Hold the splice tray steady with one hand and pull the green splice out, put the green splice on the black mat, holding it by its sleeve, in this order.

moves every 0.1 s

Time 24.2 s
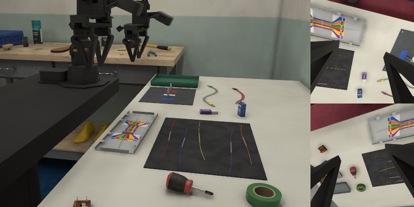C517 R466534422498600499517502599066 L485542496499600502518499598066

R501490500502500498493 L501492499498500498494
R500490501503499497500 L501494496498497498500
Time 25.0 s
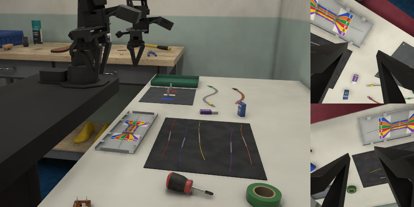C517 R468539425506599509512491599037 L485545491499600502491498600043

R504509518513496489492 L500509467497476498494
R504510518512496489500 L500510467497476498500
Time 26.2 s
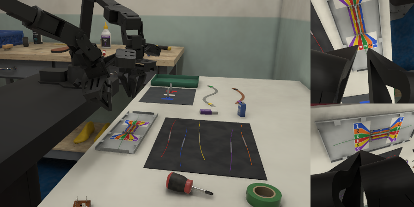C517 R473566438527589537497463593000 L484566469500600501417499556014

R503526510 L499522483498476498500
R502524509501500498500 L499522487498477498500
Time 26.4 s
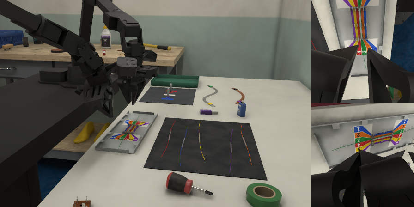C517 R473571439527589537497463593000 L483571467500600502410499544014

R502521507 L499520490498477498500
R501517506 L499517493499478498500
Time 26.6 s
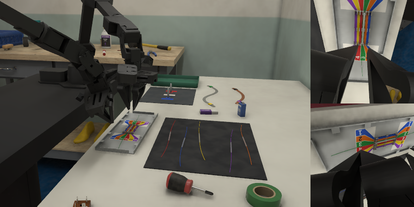C517 R474575440528589536497463593000 L483575466500600501405500532014

R501512505 L498513497499480499500
R501506504 L498507497499486499500
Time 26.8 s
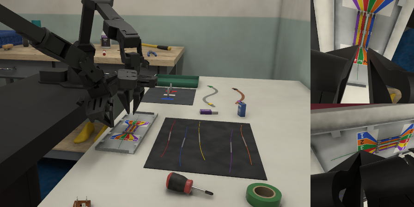C517 R474578440528589536497463593000 L483577466500600502402500521014

L499502498
L499498497499497499500
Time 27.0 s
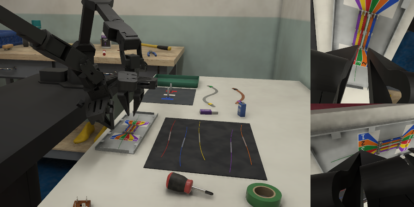C517 R474579440528589536497463593000 L483578466501600501402500517014

hold
hold
R500497504 L499496497
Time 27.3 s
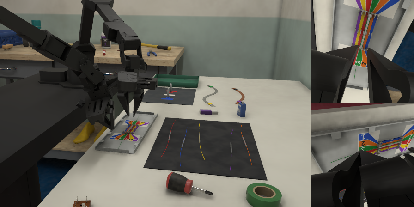C517 R474579440528589536497463593000 L483579466501600502401500517014

R499501505 L500498498499500500500
R499506505 L500500497
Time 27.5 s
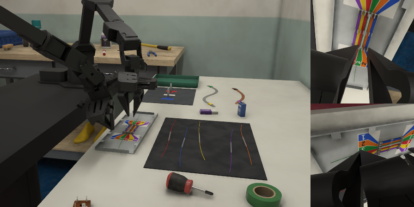C517 R474579440528589536497463593000 L483579466500600502401500517014

R499511505501500499500 L500503497
R500512505 L501504497498499500500
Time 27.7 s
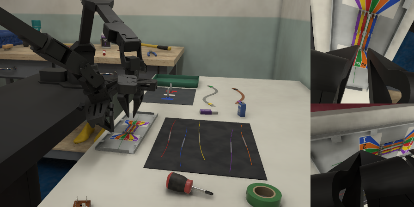C517 R474581440528589536497463593000 L483580466500600502401500517014

R501511504 L502505497
R500509503500500500500 L502506498
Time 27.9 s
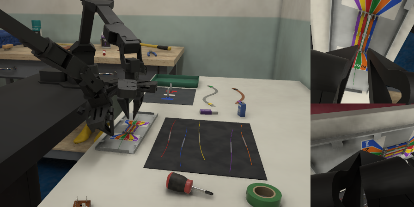C517 R474584440528589536497463593000 L483581466500600501401500517014

R498508501499500500500 L502506499499499501500
R497508499499500501500 L502505500
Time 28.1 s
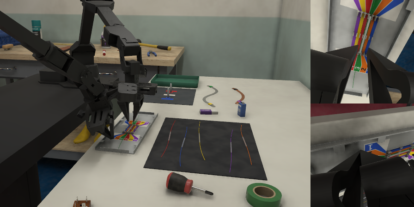C517 R474586440528589535497464593000 L483583465500600501401499516014

R496508498498500502500 L503503500
R495510498 L504500500498499500500
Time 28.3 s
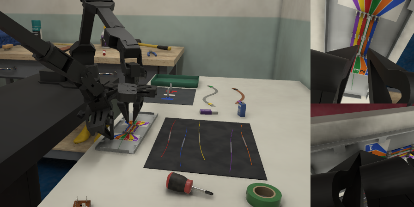C517 R474586440528589535497464593000 L483584466499600502401499516014

hold
L504497500
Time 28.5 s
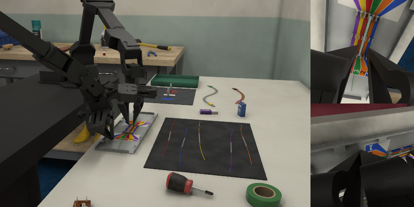C517 R474586440528589535497464593000 L483585466499600501401499516014

hold
hold
L503497500
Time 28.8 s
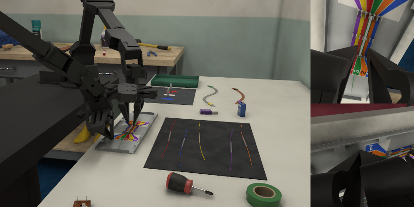C517 R474586440528589535497464593000 L483585466499600501401499515014

L504499500
L504501501499501500500
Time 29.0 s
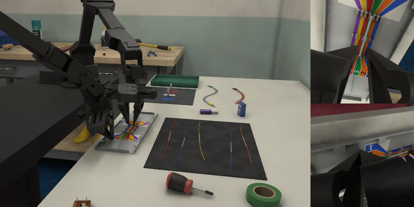C517 R474586440528589535497464593000 L483585466499600501401499516014

L505503501
L504502501
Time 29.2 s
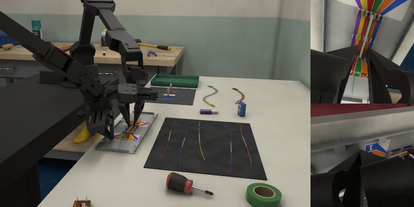C517 R474586440528589535497464593000 L483586466498600501401498516014

L504501500
hold
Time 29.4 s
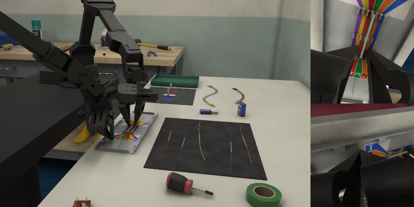C517 R474586440528589535497464593000 L484587466498600501401498516014

hold
L502497499499500499486
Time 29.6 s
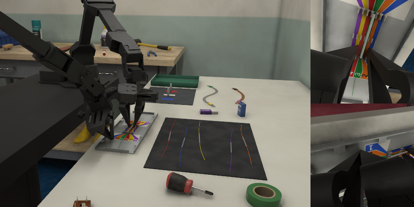C517 R474586440528589535497464593000 L484587466498600501401498516012

hold
R494510497
L502493499
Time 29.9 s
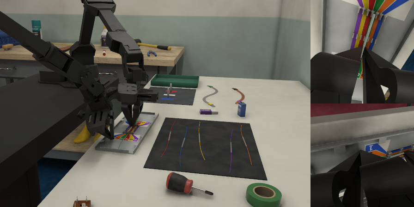C517 R474586440528589535497464593000 L484587466498600501401498516002

L502488498498500499500
L503481496497500499500
L504473495496500498500
L505467494
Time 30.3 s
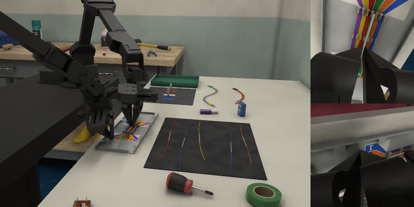C517 R474586440528589535497464593000 L484587466498600501401498516002

L506461492495500497500
L506457492
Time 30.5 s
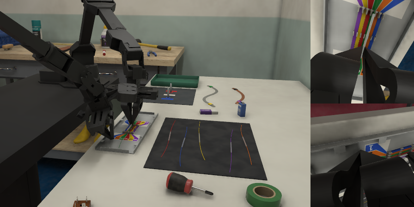C517 R474586440528589535497464593000 L483585467498600502401498516002

L506455492
L506456493
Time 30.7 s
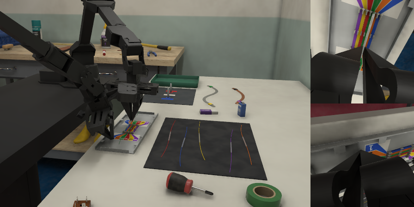C517 R474586440528589535497464593000 L484581467498600501401498516002

L505458493
L505463493
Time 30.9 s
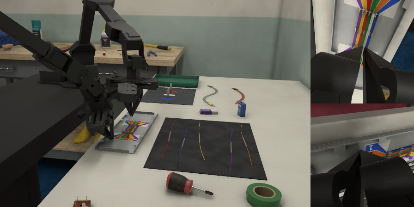C517 R474586440528589535497464593000 L484579466498600501401498516002

hold
hold
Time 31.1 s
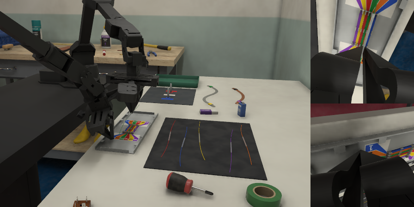C517 R474586440528589535497464593000 L484576466498600501401498516002

hold
R495509497 L506479493
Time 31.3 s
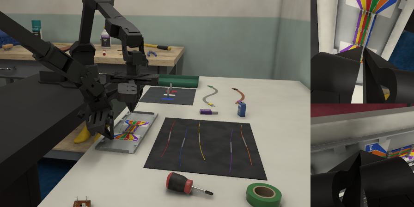C517 R474586440528589535497464593000 L484576466498600501401498516002

R497504500499500501500 L512482492496500496500
R499498503500499500500 L520485490497501495500
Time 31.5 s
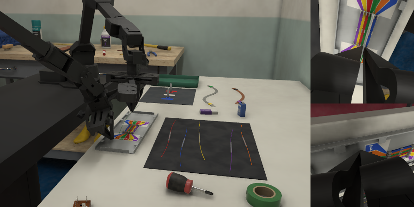C517 R474586440528589535497464593000 L484575466499600500401499517002

R501490505501499499500 L533488486497501492500
R503481507503499497500 L544493483498500490500
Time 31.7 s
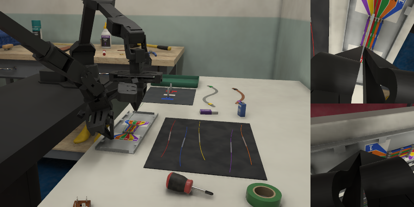C517 R474586440528589535497464593000 L487574464501600500402501517002

R504472508 L554494481498500488500
R504464508504499496500 L559493479497500487500
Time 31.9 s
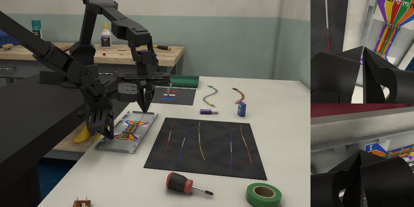C517 R473586440527590535497464593000 L494575462506600500402506517002

R502456505 L562495478497500487500
R499450502504499496500 L561499477497500487500
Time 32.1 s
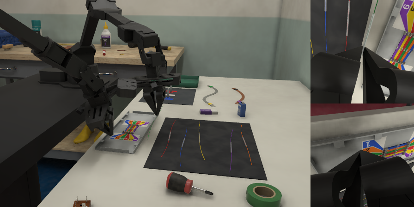C517 R473582440528589536497464593000 L505576458514599499403514517002

R494448498503499497500 L554508480497500488500
R489450494502499498522 L545516484497500489500
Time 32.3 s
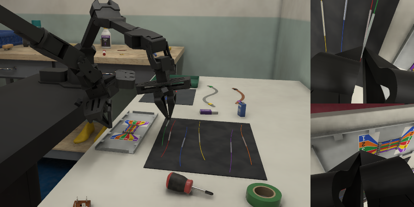C517 R472577439528589536497464593000 L513579455519598499403519517002

R487452490 L531519489
R485454488503500498538 L520517493
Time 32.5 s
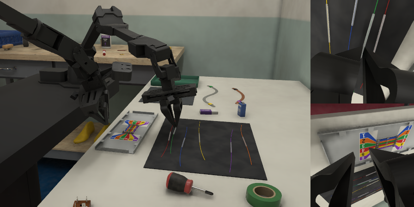C517 R470571437527589536496464593036 L517584454523597499404522517002

R483458485 L512510496
R482462484503500498522 L508503497
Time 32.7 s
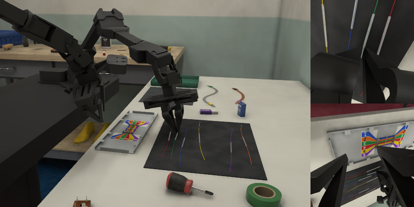C517 R467567434527589536496464593058 L518587454523597499404523518002

R484467485 L506499498498499498500
R487472488 L504498500499499499500
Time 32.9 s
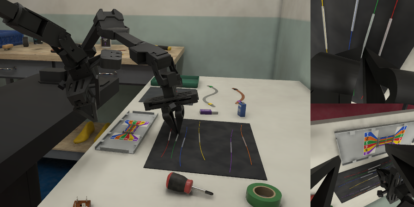C517 R465564432527589536496464593066 L518588453524597498404524518002

R492477492
hold
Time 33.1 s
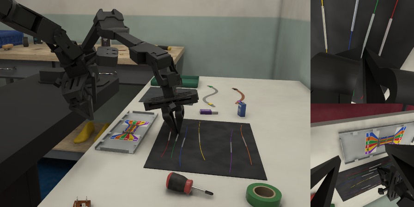C517 R463563430527589536496463593066 L518588453524597498404524517002

hold
hold
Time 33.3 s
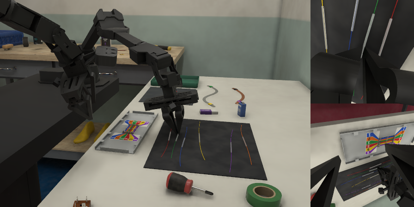C517 R463563430527589536496464593066 L518588453524597498404524517002

L504497501500499499511
hold
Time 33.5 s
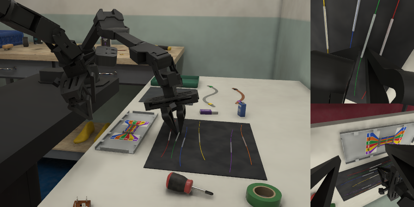C517 R463563430527589536496464593066 L518587453524597498405525517013

hold
L501498501
L501495500500499500500
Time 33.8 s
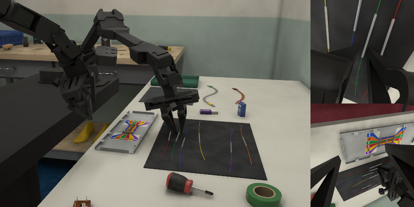C517 R463563430527589536496464593066 L518587453524597498405525517013

L503479497498499498500
L504461494496500497500
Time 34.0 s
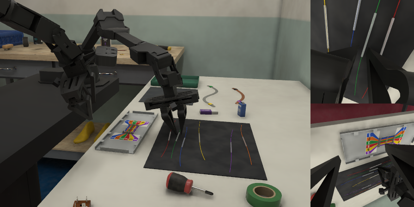C517 R463563430527589536496464593066 L518587454524597499404524517013

L503448495
L501437497495501497517
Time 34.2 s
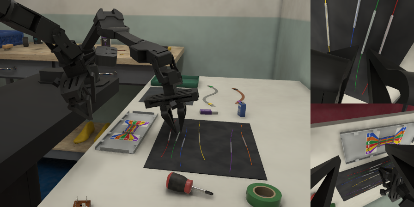C517 R463563430527589536496464593066 L518585454523597499404523517013

L498428501
L494427506495501497536
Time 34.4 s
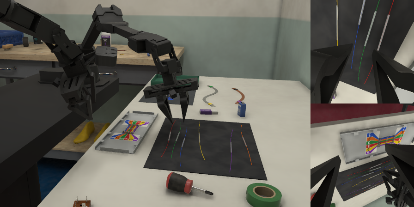C517 R463563430527589536496464593066 L517577455524597498404524517044

L490433512
L487439515496501497515
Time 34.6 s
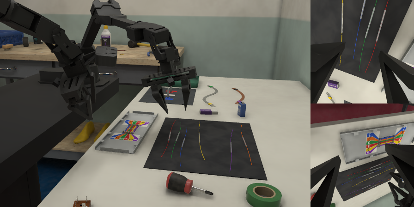C517 R463563430527589536496464593066 L516570457524597498404524517064

L487448513
L489456509
